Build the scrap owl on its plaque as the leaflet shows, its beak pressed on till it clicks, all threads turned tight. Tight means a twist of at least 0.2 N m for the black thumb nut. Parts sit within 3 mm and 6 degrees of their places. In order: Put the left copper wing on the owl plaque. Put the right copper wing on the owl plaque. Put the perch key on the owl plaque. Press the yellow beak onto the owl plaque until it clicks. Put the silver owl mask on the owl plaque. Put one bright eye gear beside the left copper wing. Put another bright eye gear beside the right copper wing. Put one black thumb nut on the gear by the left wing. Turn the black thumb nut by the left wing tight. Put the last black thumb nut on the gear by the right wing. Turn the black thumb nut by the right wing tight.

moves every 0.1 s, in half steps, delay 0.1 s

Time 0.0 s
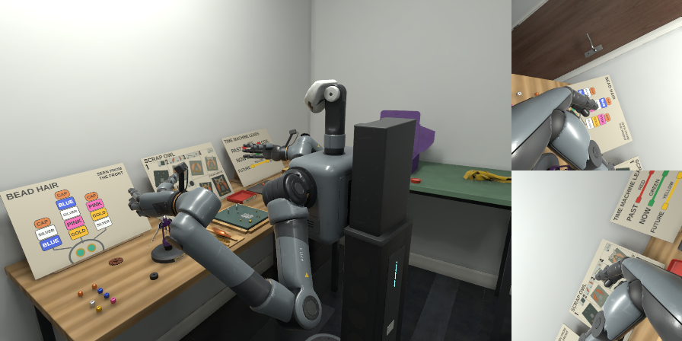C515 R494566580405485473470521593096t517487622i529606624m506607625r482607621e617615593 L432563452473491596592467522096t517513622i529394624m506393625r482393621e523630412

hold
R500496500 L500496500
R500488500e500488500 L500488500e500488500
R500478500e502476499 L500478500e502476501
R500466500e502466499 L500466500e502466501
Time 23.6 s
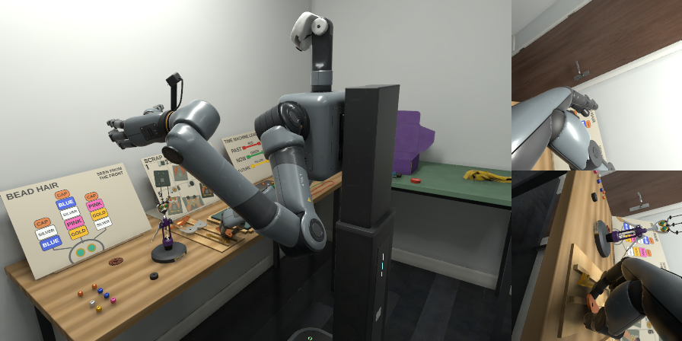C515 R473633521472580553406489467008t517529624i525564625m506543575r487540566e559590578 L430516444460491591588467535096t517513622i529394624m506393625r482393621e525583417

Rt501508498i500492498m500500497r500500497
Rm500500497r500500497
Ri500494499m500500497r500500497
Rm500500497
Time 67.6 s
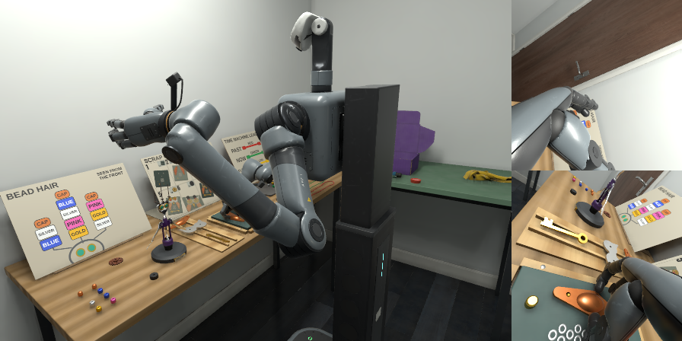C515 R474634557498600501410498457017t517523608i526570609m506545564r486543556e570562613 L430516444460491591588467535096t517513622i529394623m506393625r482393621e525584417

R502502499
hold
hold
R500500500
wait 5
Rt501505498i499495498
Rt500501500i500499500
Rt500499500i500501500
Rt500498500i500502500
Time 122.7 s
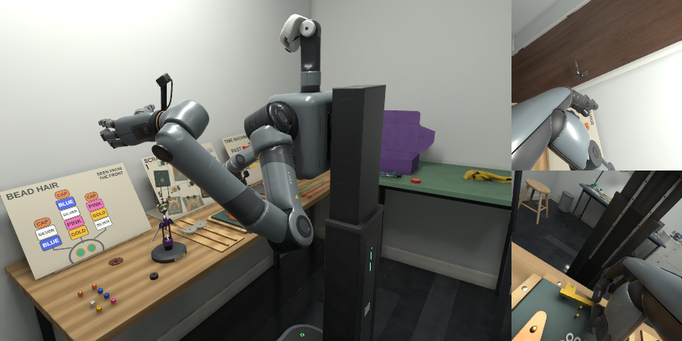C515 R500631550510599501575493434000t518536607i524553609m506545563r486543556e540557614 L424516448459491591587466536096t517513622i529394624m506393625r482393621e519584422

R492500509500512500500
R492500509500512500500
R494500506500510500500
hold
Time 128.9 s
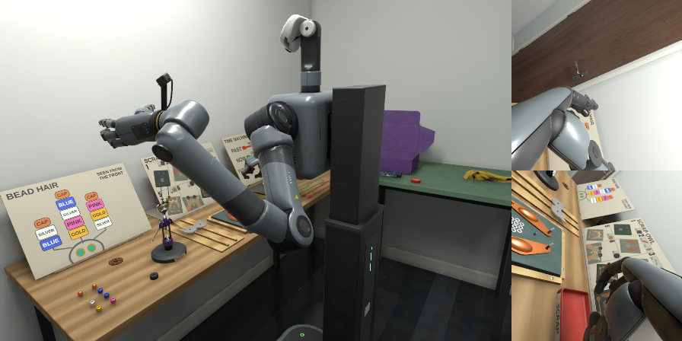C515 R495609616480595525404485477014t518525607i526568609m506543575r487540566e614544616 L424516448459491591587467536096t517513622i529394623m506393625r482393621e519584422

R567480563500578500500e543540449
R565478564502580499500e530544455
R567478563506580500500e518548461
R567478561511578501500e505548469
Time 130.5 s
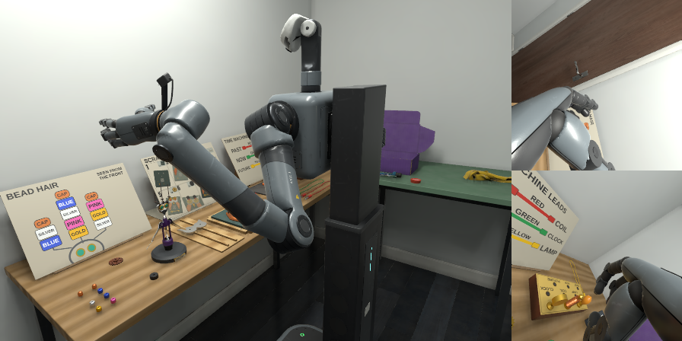C515 R560572661528588539495461592014t518525607i526568609m506543575r487540566e630562591 L424516448459491591587467536096t517513622i529394623m506393625r482393621e519584422

R590416527
R591416525e517496472
R591416525e512494484
R589416525e506496494
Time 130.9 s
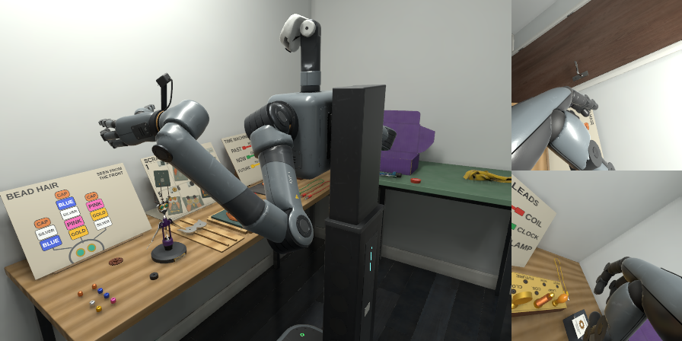C515 R579554667529588538495461592014t518525607i526568609m506543575r487540566e635561582 L424516448459491591587467536096t517513622i529394623m506393625r482393621e519584422

R589416525e503492503
R587416526e502486512
R578424524e501482516
R568434519
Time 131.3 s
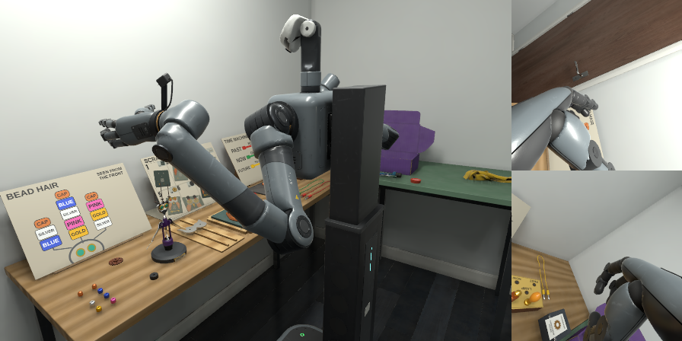C515 R599535673529588539495461592014t518525607i526568609m506543575r487540566e636560583 L424516448459491591587467536096t517513622i529394624m506393625r482393621e519584422

R553448515500500500500
R539464511
R520480504
hold
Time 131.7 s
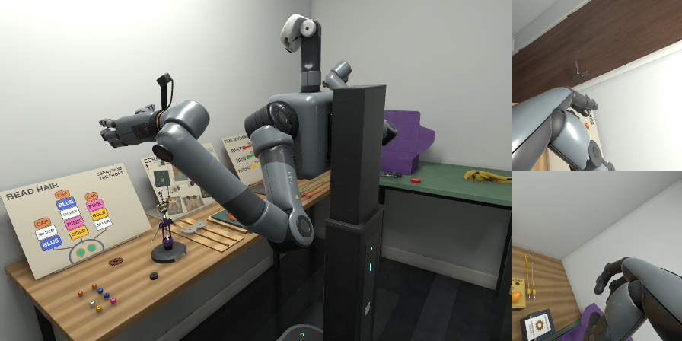C515 R612524676529588538495461592014t518525607i526568609m506543575r487540566e636556586 L424516448459491591587467536096t517513622i529394624m506393625r482393621e519584422

R500500500
hold
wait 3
R500502500
hold
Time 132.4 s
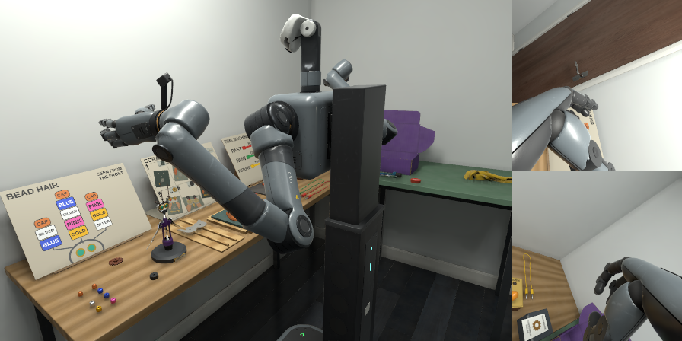C515 R612523676529587539495461592014t518525607i526568609m506543575r487540566e636556587 L424516448459491591587467536096t517513622i529394623m506393625r482393621e519584422

hold
hold
R481504491498490499500
R457510484493478498500
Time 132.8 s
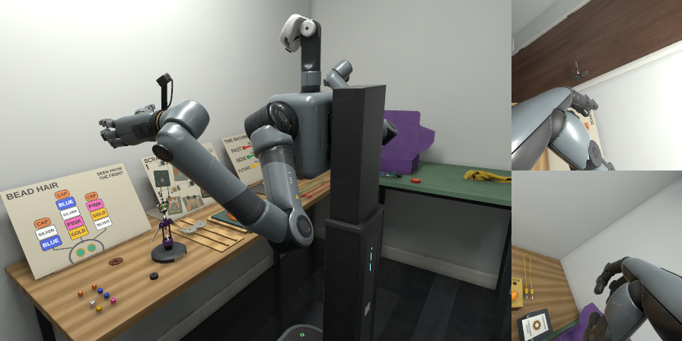C515 R612523676529588539494461592014t518525607i526568609m506543575r487540566e636556586 L424516448459491591587467536096t517513622i529394624m506393625r482393621e519584422

R436516475489466497500
R419520468486454496500e496504501
R407522463486448496500e495504504
R400524461486444496500e492506509
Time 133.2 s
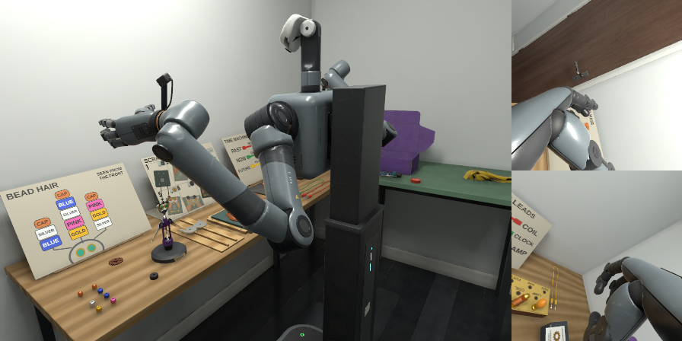C515 R596527670521590538467470589014t518525607i526568609m506543575r487540566e636557586 L424516448459491591587467536096t517513622i529394623m506393625r482393621e519584422

R396526460488440495500e489506512
R396526460490440495500
R399526462491440497500
R399526462493440496500
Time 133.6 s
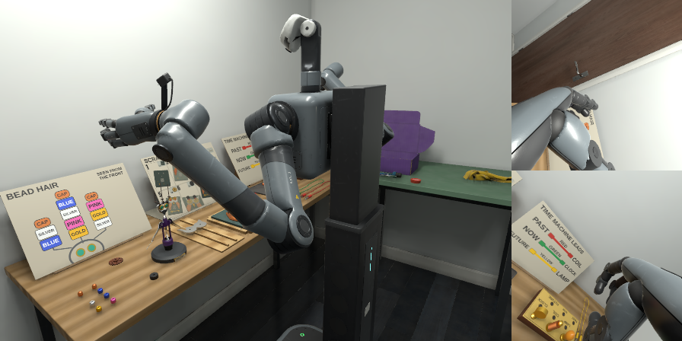C515 R573533661509592537430479568014t518525607i526568609m506543575r487540566e634559588 L424516448459491591587467536096t517513622i529394623m506393625r482393621e519584422

R396526460495440497500
R396526460497440497500
R396526460499440498500
R396526460501440498500
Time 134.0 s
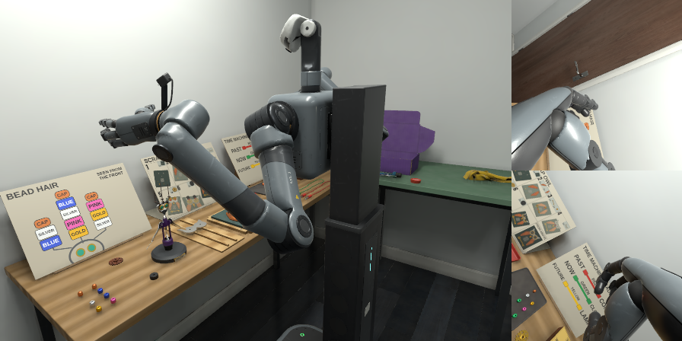C515 R550539653496593535406484531014t518525607i526568609m506543575r487540566e630559594 L424516448459491591587467536096t517513622i529394623m506393625r482393621e519584422

R396528460503440497500
R396528460506440498500
R396526460508440500500e473474542
R399526462510442499500
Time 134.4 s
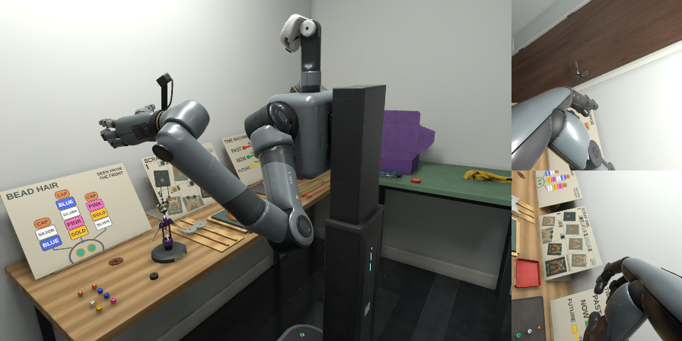C515 R527545644483593534402487486014t518525607i526568609m506543575r487540566e625556602 L424516448459491591587467536096t517513622i529394624m506393625r482393621e519584422

R408524465510446499500
R420522472508456500500
R437516477504474501500
R456512484502490501500
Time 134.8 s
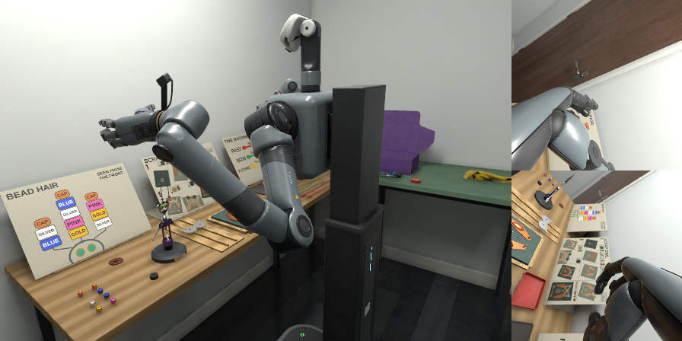C515 R508550636473591531413491451014t518525607i526568609m506543575r487540566e617548612 L424516448459491591587466536096t517513622i529394623m506393625r482393621e519584422

R477506492
hold
hold
R500500500
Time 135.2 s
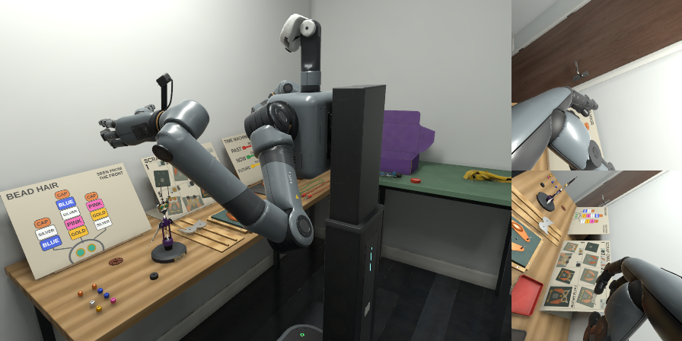C515 R503551635472591532414491449014t518525607i526568609m506543575r487540566e615546615 L424516447459491591587467536096t517513622i529394623m506393625r482393621e519584422

hold
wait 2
R499498498
hold
hold
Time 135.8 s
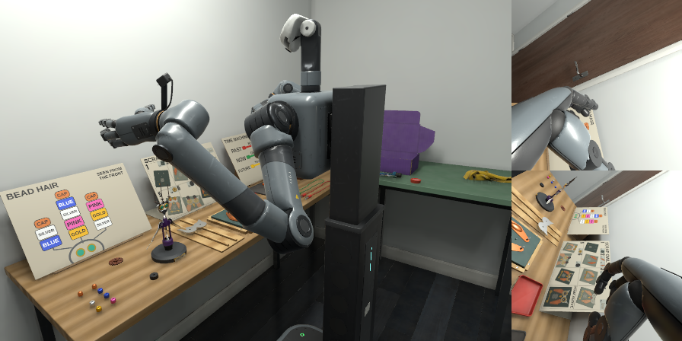C515 R503551634471591531414490450014t518525607i526568609m506543575r487540566e615546615 L424516448459491591587467536096t517513622i529394623m506393625r482393621e519584422

hold
B500500499
B500500494
B500500486
B500500478
L501500502 B500500472
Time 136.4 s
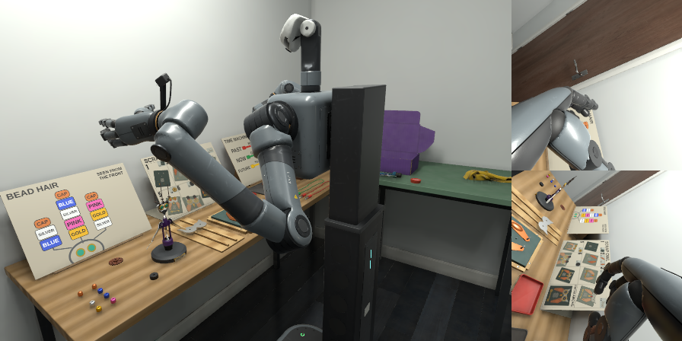C515 R505551635472591532413491451014t518525607i526568609m506543575r487540566e617546614 L423516450461491591588466535096t517513622i529394623m506393625r482393621e518584423

R502500501 B500500466
B500500460
B500500454
L501500502 B500500448
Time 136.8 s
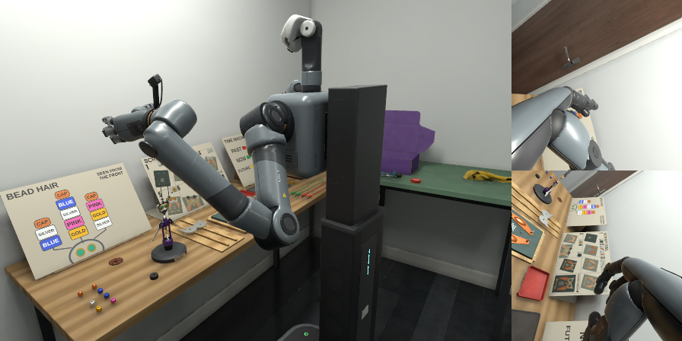C515 R519551640475591535409491460014t518525607i526568609m506543575r487540566e628546607 L418517464470491595591467525096t517513622i529394623m506393625r482393621e510584427

R501500502 B500500443
B500500438
R502500499 B500500434
L500498500 B500500430
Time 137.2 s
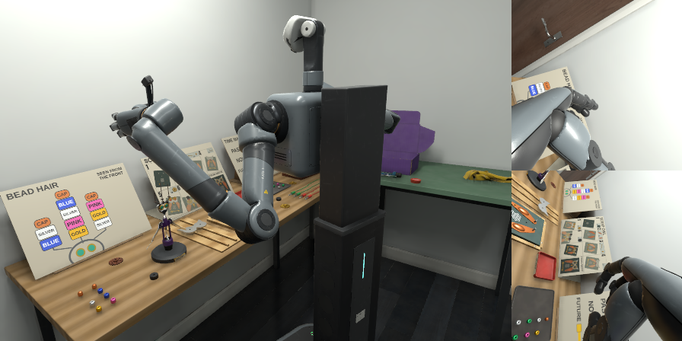C515 R544551644482591538403490476014t518525607i526568609m506543575r487540566e645546593 L414517488487491599594467510096t517513622i529394623m506393625r482393621e498584436

B500500426
L500500500 B499500423
B499500420
R502500499 B500500418
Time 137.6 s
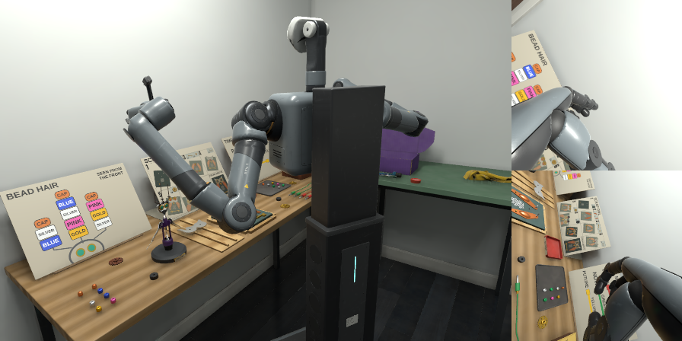C515 R576551643491591541400491498014t518525607i526568609m506543575r487540566e663546571 L414516520509491599594466488096t517513622i529394623m506393625r482393621e485584450

B500500417
L501500502 B500500416
B500500416
B500500416
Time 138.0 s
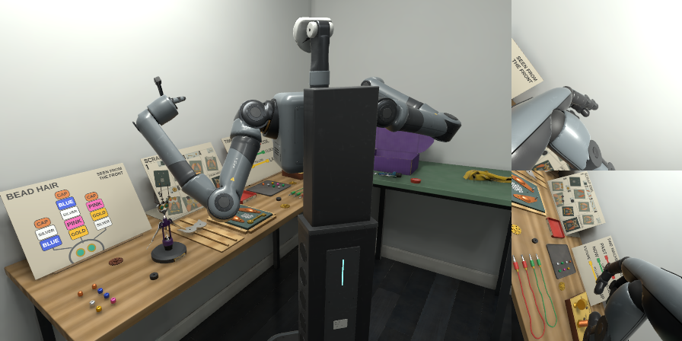C515 R611551633501591542403490523014t518525607i526568609m506543575r487540566e677546542 L424516555533491594588467466096t517513622i529394623m506393625r482393621e474584469

B500500418
B500500419
B499500421
B499500424
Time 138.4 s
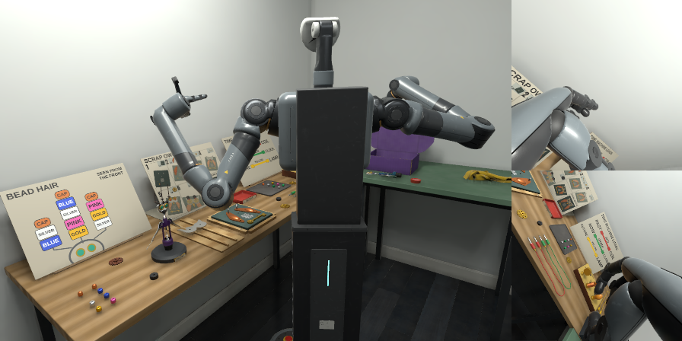C515 R642551615512591541412490547014t518525607i526568609m506543575r487540566e683546510 L441516586556491582576467445096t517513622i529394623m506393625r482393621e469584491

B500500427
B500500431
B500500436
L498500501 B500500441
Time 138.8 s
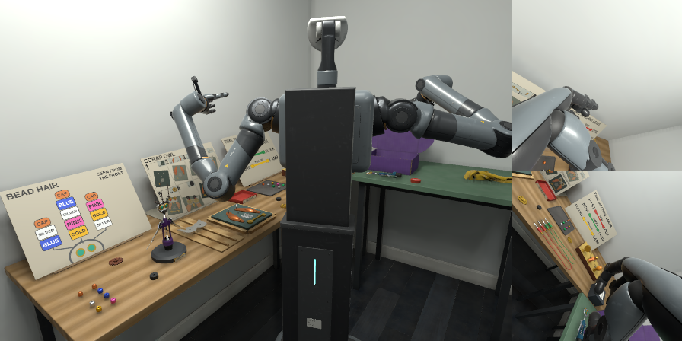C515 R666551593521591537425490565014t518525607i526568609m506543575r487540566e682546481 L463516609573491568562467429096t517513622i529394623m506393625r482393621e469584510

B500500445
R498500501 B500500451
B500500457
L498500499 B500500464
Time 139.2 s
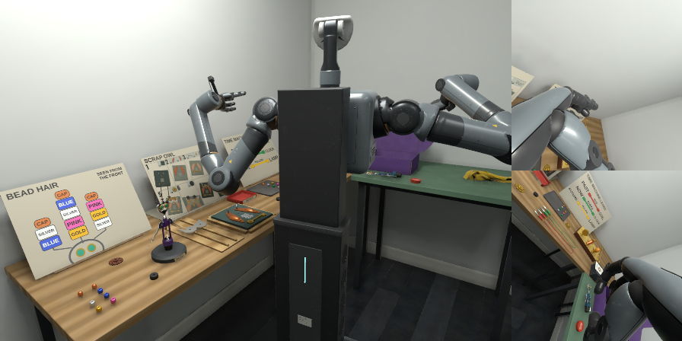C515 R680551573527591533437490577014t518525607i526568609m506543575r487540566e677546460 L483516623583491554549467419096t517513622i529394623m506393625r482393621e472584525

B500500470
R499498502 B500500476
B500500483
L498500499 B500500490
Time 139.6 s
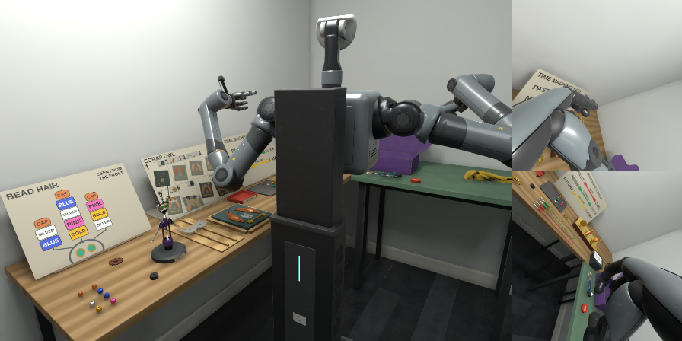C515 R686551561530591530445490583014t518525607i526568609m506543575r487540566e672546448 L495516630588491546541467415096t517513622i529394623m506393625r482393621e475584533

hold
B504500500
B512500501
R501502504 B521500501
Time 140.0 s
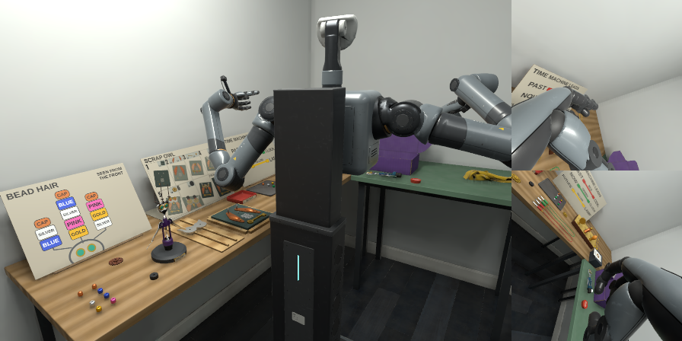C515 R687551558530590530446490584014t518525607i526568609m506543575r487540566e672546447 L497516631589491544539467414096t517513622i529394623m506393625r482393621e476584535

L507502508 B529500501
B536500501
B543500501
B549500501
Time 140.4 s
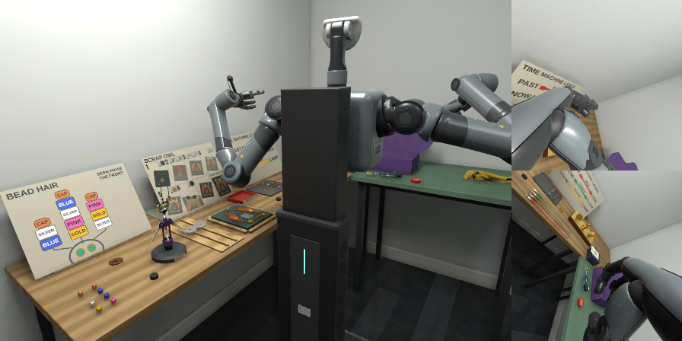C515 R694551568530590530446490584014t518525607i526568609m506543575r487540566e679546456 L505516641589491544539467414096t517513622i529394623m506393625r482393621e483584545

B554500501
B559500501
R503502503 B564500501
B566500501
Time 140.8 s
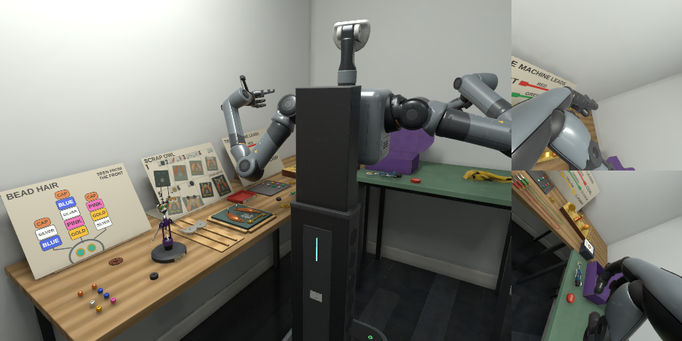C515 R708551587530590530446490584014t518525607i526568609m506543575r487540566e693546476 L518516660589491544539467414096t517513622i529394623m506393625r482393621e497584563

B568500501
B570500500
B570500500
B568500500
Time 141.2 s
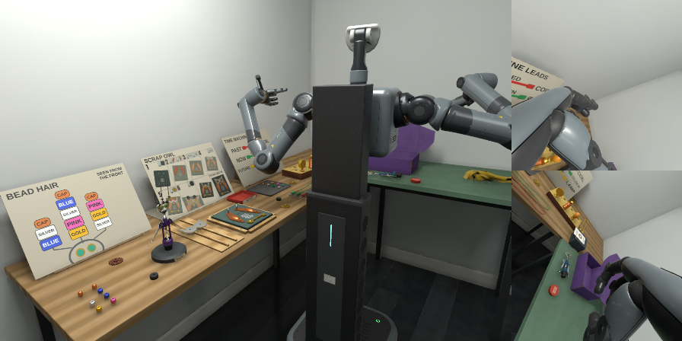C515 R726551612530590530446490584014t518525607i526568609m506543575r487540566e711546500 L536516684589491545540467414096t517513622i529394623m506393625r482393621e514584588

B566500500
B564500500
B560500500
B556500500
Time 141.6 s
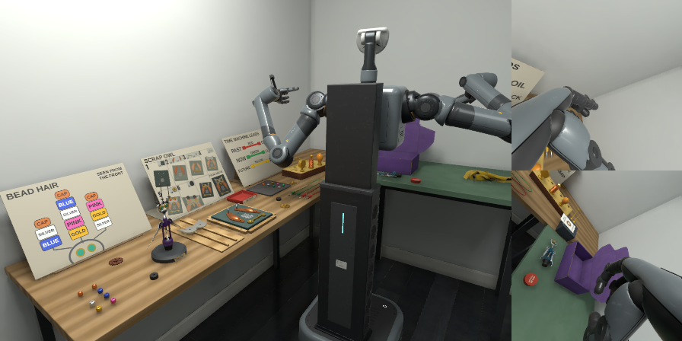C515 R743551637530591530446491584014t518525607i526568609m506543575r487540566e728546524 L553516708589491545540466414096t517513622i529394623m506393625r482393621e532584612

B550500500
B543500500
B537500501
B530500501
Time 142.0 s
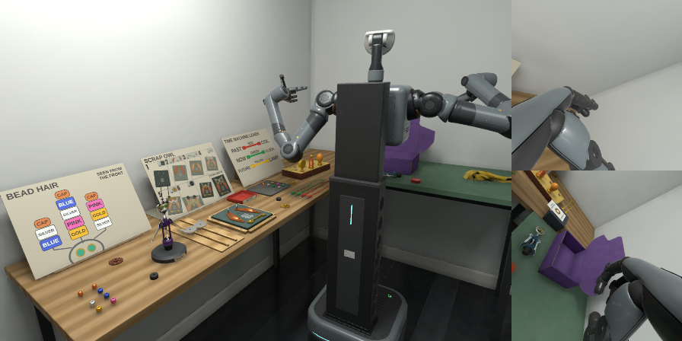C515 R757552655530591530446491584014t518525607i526568609m506543575r487540566e741546542 L567517727589491545540466415096t517513622i529394623m506393625r482393621e545584630

B522500500
B514500500
hold
hold
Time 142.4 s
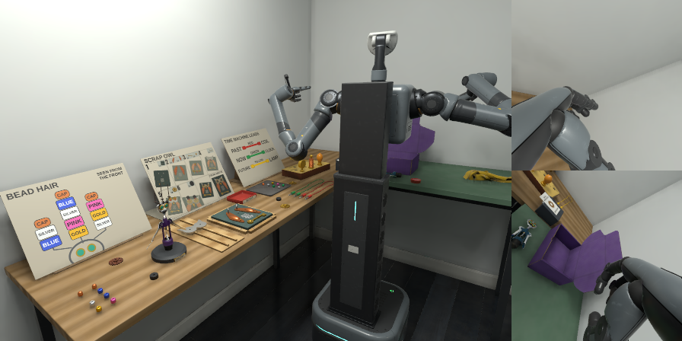C515 R763551664530591530446491584014t518525607i526568609m506543575r487540566e747546551 L573517735589491545540466415096t517513622i529394623m506393625r482393621e551584638

hold
hold
hold
hold
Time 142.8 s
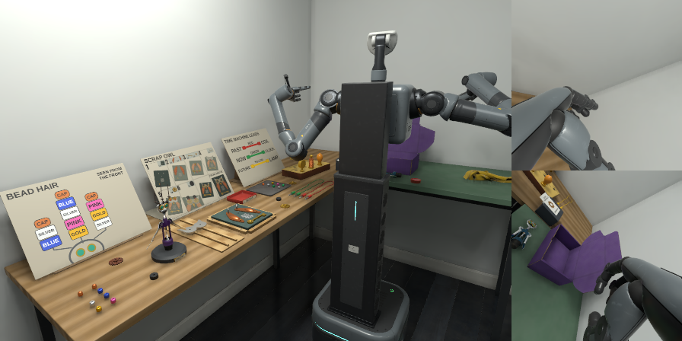C515 R762551663530590530446490584014t518525607i526568609m506543575r487540566e748546551 L572516734589491545540467415096t517513622i529394623m506393625r482393621e551584638

hold
hold
hold
Lm500505500r500501500
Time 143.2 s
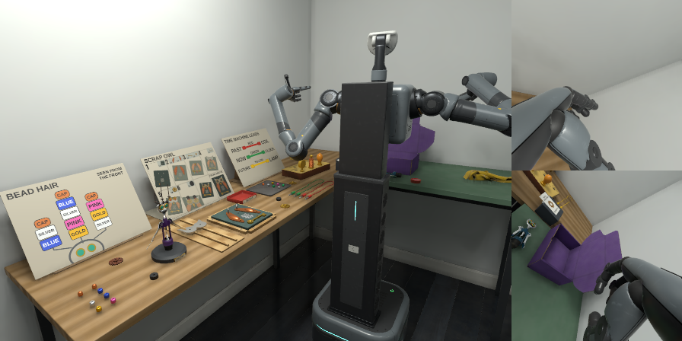C515 R762551663530591530446490584014t518525607i526568609m506543575r487540566e747546551 L572516735589491545540467415096t517513622i529394623m506393625r482393621e551584638

Lm500529496r502518501
Lm500554478r504547491
Li500501500m500554461r505563462
Lm500534455r503548446
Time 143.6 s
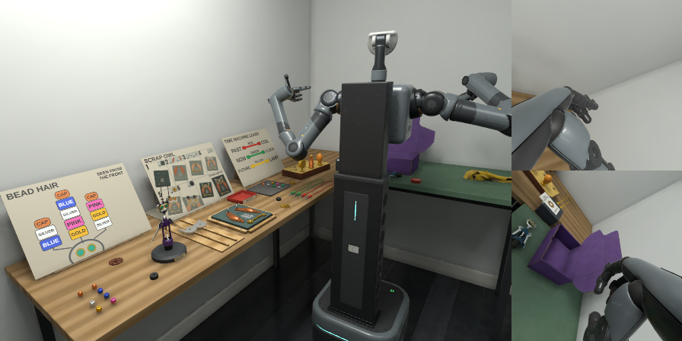C515 R763551663530591530446490584014t518525607i526568609m506543575r487540566e747546551 L572516735589491545540466415088t517513622i529394623m506422620r484412622e551584638

Lm500513470
Lr500503479
Lm500501496r500500494
hold
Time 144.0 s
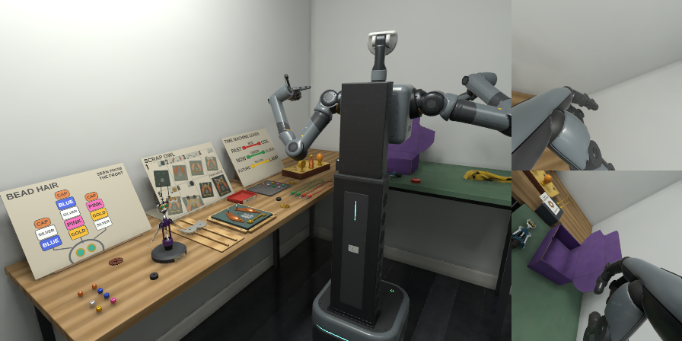C515 R762551663530591530446490584014t518525607i526568609m506543575r487540566e747546551 L572516735589491545540467415071t517513622i529395624m506456576r487460569e551584638

L500498500499500498500
L505490503502502493500
L510480505504504486500e497498505
L512472507504504480500e493496504
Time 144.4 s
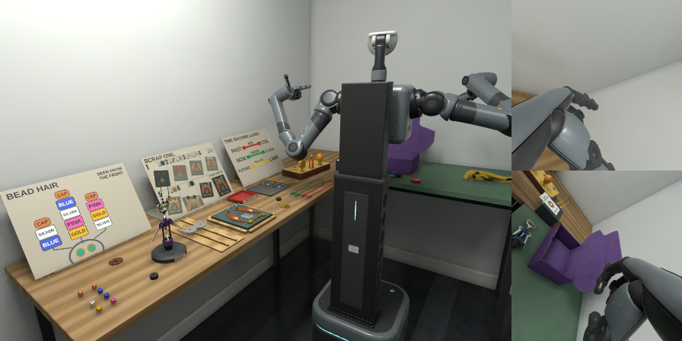C515 R762551663530591530446490584014t518525607i526568609m506543575r487540566e747546551 L573515735589487544538466414071t517513622i529395624m506456575r487460567e551584639

L515462508504506472500e493496511
L517450509505510463500e492496515
L518444511505512455500e491496517
L516440512502514445500e489496520
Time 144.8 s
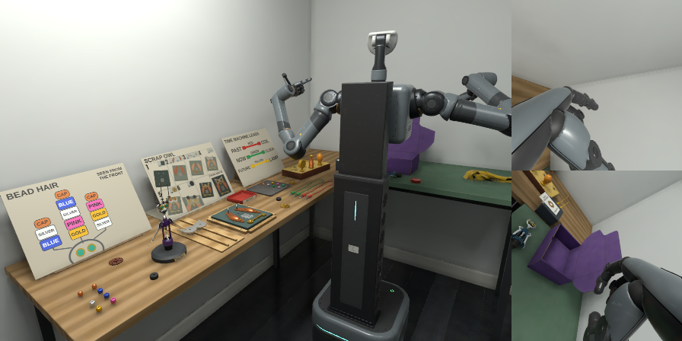C515 R762551663530591530446490584014t518525607i526568609m506543575r487540566e747546551 L576505737586465538524461411071t517513622i529395624m506456575r487460567e549582641

L512436513500518437500e490494524
L507434515496522430500e489492526
L500436521491524423500e490492528
L494442527488528418500e488490531
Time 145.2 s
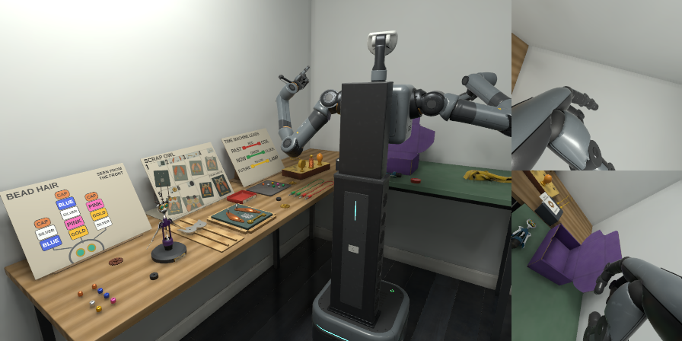C515 R762551663530591530446490584014t518525607i526568609m506543575r487540566e747546551 L578489740563428528489456411071t517513622i529395624m506456575r487460567e546581646

L486452536482532412500e486488531
L481466548474534408500e487486533
L479486561469534403500e488484535
L478506573464534400500
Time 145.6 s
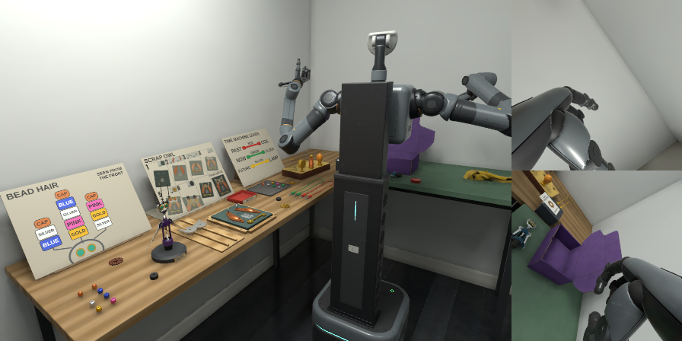C515 R762551663530590530446490584014t518525607i526568609m506543575r487540566e747546551 L573479750512406533442467426071t517513622i529395624m506456575r487460567e543578654

L482532585457534398500
L491558595452534396500
L503582599447530395500e491478540
L517606597443526396500e487472541
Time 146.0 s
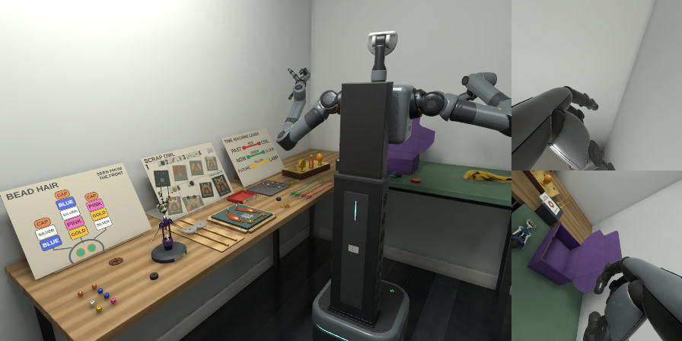C515 R762551663530590530446490584014t518525607i526568609m506543575r487540566e747546551 L568489770458436565413506450071t517513622i529395624m506456575r487460567e542575662

L531626589439520395500e493474546
L545640578437512396500e497474551
L556646562438502400500e500472554
L561648542441492407500e504472555
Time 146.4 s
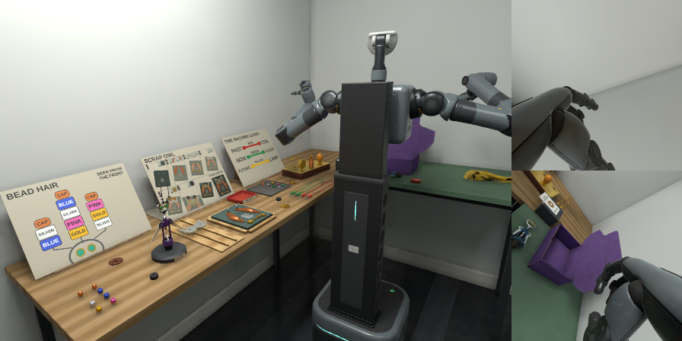C515 R762551663530590530446490584014t518525607i526568609m506543575r487540566e747546551 L575520789445512583430548447071t517513622i529395624m506456575r487460567e541570673

L559642524443482415500e508472554
L550632508446472426500e512472553
L538622495452462437500e511470549
L523614487457454448500e509472543
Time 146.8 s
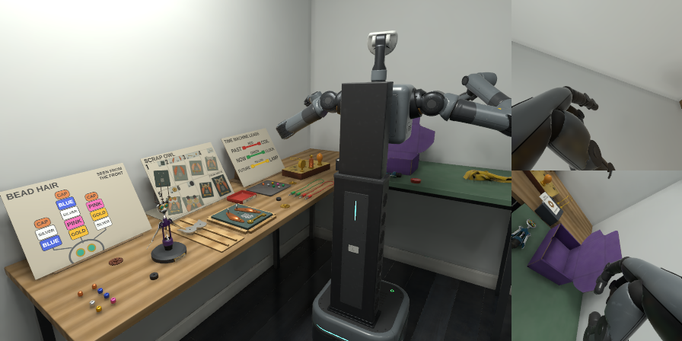C515 R763551663530590530446491584014t518525607i526568609m506543575r487540566e747546551 L587553793460572556475550417071t517513622i529395624m506456575r487460567e543564684

L506606479463448459500e512474540
L490598474465442469500e510478534
L473592473470438478500e511480530
L460586470475438487500e508486520
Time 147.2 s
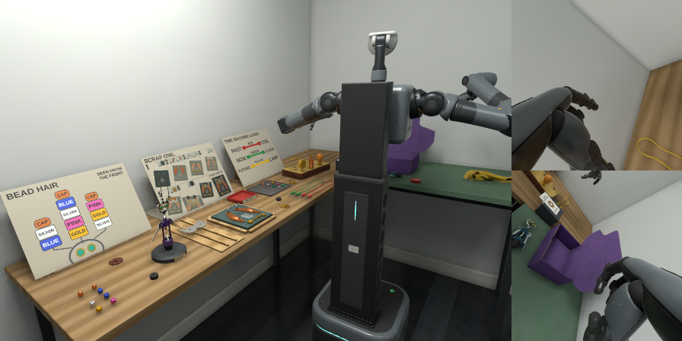C515 R763551663530591530446490584014t518525607i526568609m506543575r487540566e747546551 L588577786468593518526526407071t517513622i529395624m506456575r487460567e545559693

L449582469479440494500e509490516
L442576467483440499500e508494512
L440568468484444503500e507498510
L440562468487452506500e506502506
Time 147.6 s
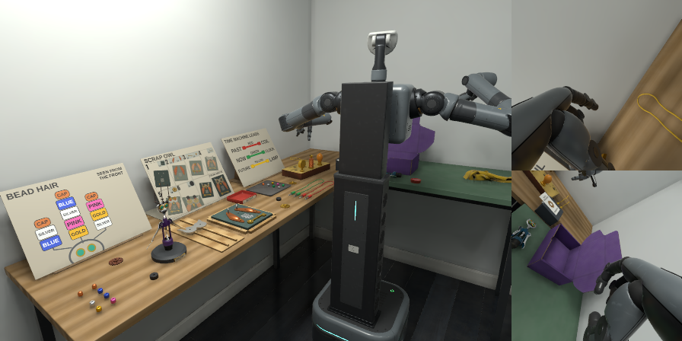C515 R762551663530591530446490584014t518525607i526568609m506543575r487540566e747546551 L576595778471595490566513426071t517513622i529395624m506456575r487460567e546557696

L448550472490460509500e506502505
L457538475492468509500e506502505
L469526480494476506500e503502503
L481516487497484505500e502502501
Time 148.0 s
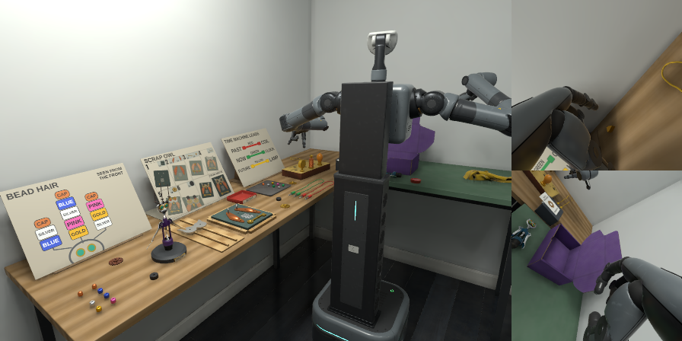C515 R762551663530591530446490584014t518525607i526568609m506543575r487540566e747546551 L565605771470592474584513447071t517513622i529395624m506456575r487460567e547557697

L492506494
hold
hold
hold
L492506500t500495502i499510502
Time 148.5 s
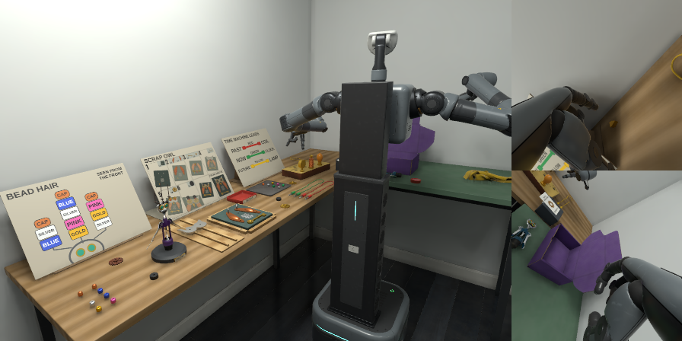C515 R762551663530591530446490584014t518525607i526568609m506543575r487540566e747546551 L563607770470591473586514452071t517513622i529395624m506456575r487460567e548557697

L481512499t500489502i499516500
L474516497i499515498
L470520499t500490501i499512493
L468522499t500491496i499511486
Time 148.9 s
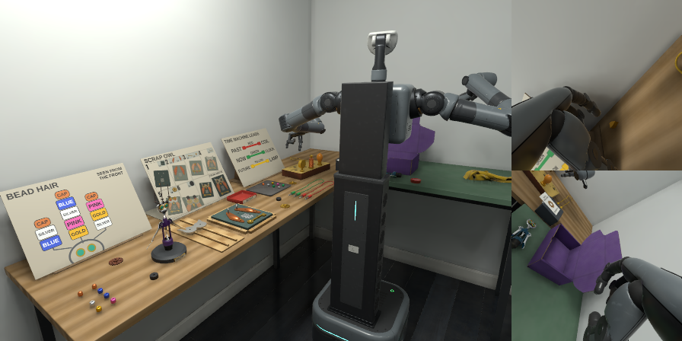C515 R762551663530591530446490584014t518525607i526568609m506543575r487540566e747546551 L559609770470591472586514451052t517503624i527411623m506456575r487460567e546557696

L470520499t500490492i499511487
L470520499500502500500t500490487i499510491
L470520499t500489486i499510497
L470520499t500489490i500506499
